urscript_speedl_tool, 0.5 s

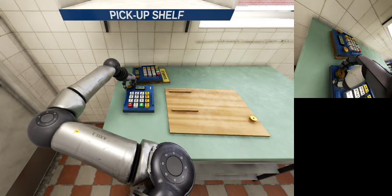R -102 419 518, -8 100 5, 69 2 73, 33, tips 12 17 104, 20 62 106, 5 62 105, -9 34 54. Base. Head -67 45. Camera 458, 0 70 71, 100 0 0

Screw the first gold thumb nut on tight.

speedl(in_tool([-0.001, 0.001, 0.000, 0.19, 0.06, -1.57]), a=5)
rq_move(151)
set_thumb([0.000, 0.000, 0.000])
set_index([0.000, 0.000, 0.000])
set_middle([0.000, 0.000, 0.000])
set_ring([0.000, 0.001, 0.002])
set_base([0.000, 0.000, 0.000])
set_head([0.00, 0.00])
